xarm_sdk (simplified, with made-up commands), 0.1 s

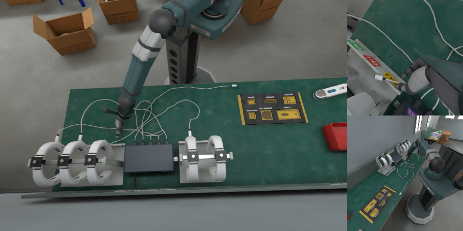R -29 -744 70, 29 -84 -47, -49 29 -82, 8, tips 15 31 124, 16 63 126, 6 44 74. Base. Camera 361 -732 989, -21 25 -94, 82 57 -3
arm.set_servo_cartesian([-29.2, -744.0, 69.9, -119.7, -19.3, -150.2])
arm.set_gripper_position(68)
arm.move_thumb(15.4, 30.5, 124.3)
arm.move_index(15.6, 62.7, 125.8)
arm.move_middle(6.0, 43.8, 74.1)
base.move(0.0, 0.0, 0.0)

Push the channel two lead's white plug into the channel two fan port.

arm.set_servo_cartesian([-25.6, -755.6, 61.8, -119.7, -19.2, -150.0])
arm.set_gripper_position(76)
arm.move_thumb(15.5, 29.9, 124.7)
arm.move_index(15.5, 62.6, 125.3)
arm.move_middle(6.0, 43.7, 73.7)
